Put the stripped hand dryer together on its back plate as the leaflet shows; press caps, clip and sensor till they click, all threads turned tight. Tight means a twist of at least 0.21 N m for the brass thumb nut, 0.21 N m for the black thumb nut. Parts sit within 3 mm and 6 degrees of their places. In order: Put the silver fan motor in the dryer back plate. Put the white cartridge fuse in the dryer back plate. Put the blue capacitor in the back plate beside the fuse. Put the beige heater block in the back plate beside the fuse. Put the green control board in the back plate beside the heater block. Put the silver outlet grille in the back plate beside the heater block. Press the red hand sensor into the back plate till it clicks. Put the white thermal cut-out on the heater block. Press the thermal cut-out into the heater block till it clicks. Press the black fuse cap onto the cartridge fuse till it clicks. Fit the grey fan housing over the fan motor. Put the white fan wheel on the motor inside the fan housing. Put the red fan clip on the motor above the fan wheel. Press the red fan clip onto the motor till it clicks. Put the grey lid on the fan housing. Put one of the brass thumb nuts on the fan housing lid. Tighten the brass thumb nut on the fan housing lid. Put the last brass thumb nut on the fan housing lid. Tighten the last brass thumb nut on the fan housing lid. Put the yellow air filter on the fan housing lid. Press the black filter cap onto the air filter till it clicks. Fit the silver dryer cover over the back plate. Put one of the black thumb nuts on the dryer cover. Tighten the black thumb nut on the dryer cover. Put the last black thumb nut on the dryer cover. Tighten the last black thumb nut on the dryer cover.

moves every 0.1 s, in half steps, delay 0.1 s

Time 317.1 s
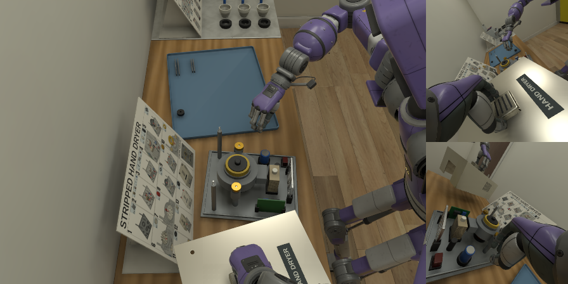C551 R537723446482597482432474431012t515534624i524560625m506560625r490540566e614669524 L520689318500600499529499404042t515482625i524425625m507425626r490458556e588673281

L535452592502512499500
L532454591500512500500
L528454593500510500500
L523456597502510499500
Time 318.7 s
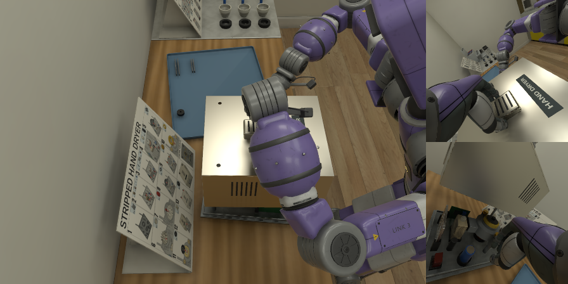C551 R537723447482597482432474431012t515534624i524560625m506560625r490540566e614669524 L528667399501600499495499400042t516482625i524425625m507425626r490457556e553661320

L492498574501510502500e485486562
L493518542
L499526517
L501516502
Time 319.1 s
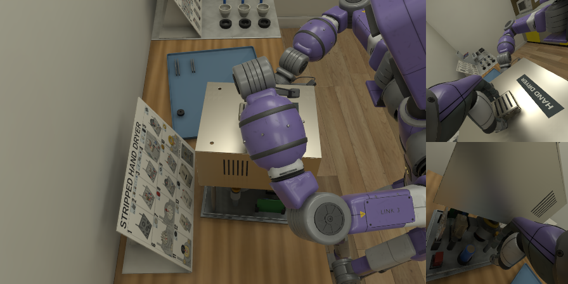C551 R537723447482597481432474431011t515534624i523559625m506560625r490540566e614669524 L527669412501600498490498401042t516482625i525425625m507425626r490457556e549659333

Ri501502501
hold
hold
hold
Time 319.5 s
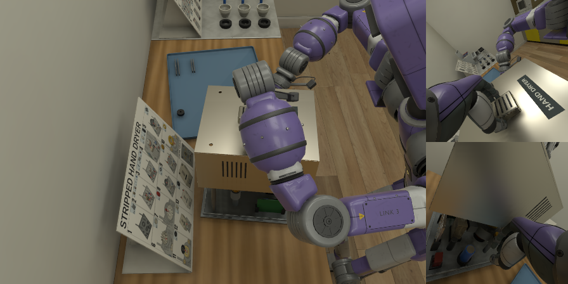C551 R537723447482597481432474431011t515534624i524559625m506560625r490540566e614669524 L527671412501600498490498401042t515482625i525425625m507425626r490457556e549661333

hold
Ri500503501 L504502500508498502500
L506514501514494503500
L506528501514494503500
L504540500511496502500
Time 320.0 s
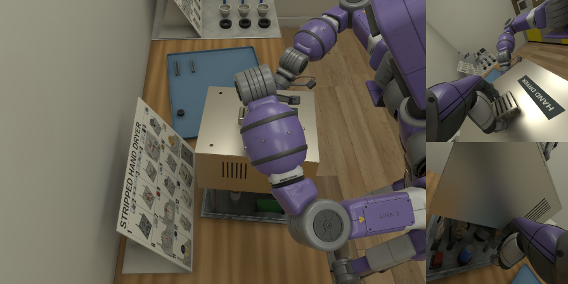C551 R537723447482597481432474432012t515534624i523560626m506560625r490540566e614669524 L527673412499600502491502400042t515482625i525425625m507425626r490457556e549663331

Ri501503500 L503554501
L501564502
L501566502t506461487i497517496m498519493
Ri502505501 L503568501
